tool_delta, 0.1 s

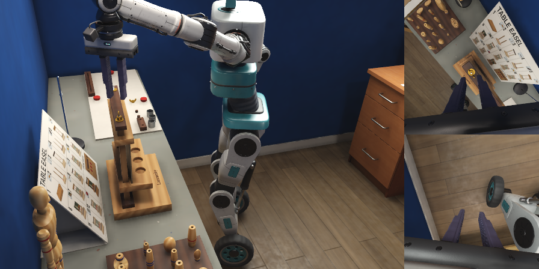R 190 1261 1943, 0 100 0, -4 0 -100, 36. L -224 495 976, 1 100 0, -98 1 19, 28. Base. Camera 1728, 1 54 84, 100 -3 0

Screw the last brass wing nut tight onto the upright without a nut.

R500500500 L500500500500500500500 B500500495
